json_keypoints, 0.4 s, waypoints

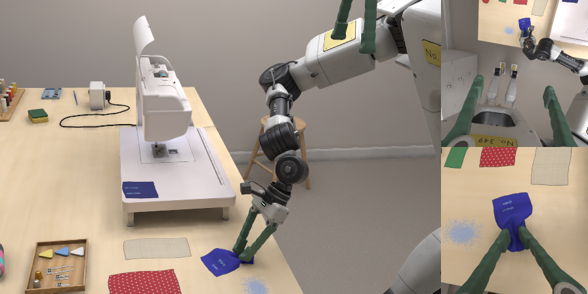R 533 -114 769, 49 13 -86, 26 -97 0, 18. L 348 -63 1328, 0 0 -100, 0 -100 0, 124. Camera 842 891 1517, -21 -89 -40, -98 20 6
{"right": {"points": [474.7, -130.0, 872.5, 528.4, -95.7, 769.0, 538.2, -132.8, 769.0]}, "left": {"points": [348.2, -63.2, 1447.8, 348.2, -135.2, 1327.8, 348.2, 8.8, 1327.8]}}

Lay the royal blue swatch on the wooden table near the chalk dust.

{"right": {"points": [469.8, -132.6, 868.2, 520.1, -86.3, 764.4, 536.2, -149.4, 764.5]}, "left": {"points": [349.0, -63.6, 1447.7, 349.0, -135.6, 1327.7, 349.0, 8.4, 1327.7]}}
